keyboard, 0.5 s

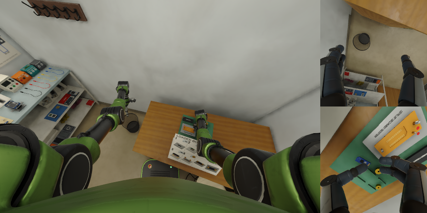R 360 999 333, -1 100 0, -56 0 83, 23, tips 0 -21 128, 12 19 130, -12 19 130. L -287 858 501, 0 100 0, -3 0 -100, 126, tips 0 75 145, 12 -74 147, -12 -74 147. Base. Camera 1070, 0 86 52, 100 0 0

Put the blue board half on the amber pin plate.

R> d34 f14 s15 q39 thumb 0 1 0 index 0 0 1 middle 0 0 1
